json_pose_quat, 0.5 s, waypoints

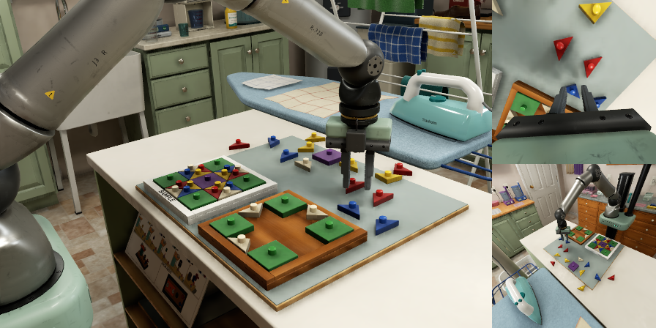R 640 -106 70, 0 1 -100, 60 -80 -1, 28. Base. Camera 35 -686 473, 49 78 -40, 83 -56 -7
{"arm": {"position": [0.640, -0.106, 0.070], "rotation": [0.003, -0.948, -0.319, 0.000], "gripper": 0.028}, "base": [0.000, 0.000, 0.000]}

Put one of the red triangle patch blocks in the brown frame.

{"arm": {"position": [0.694, -0.113, 0.057], "rotation": [0.001, -0.953, -0.304, -0.002]}}
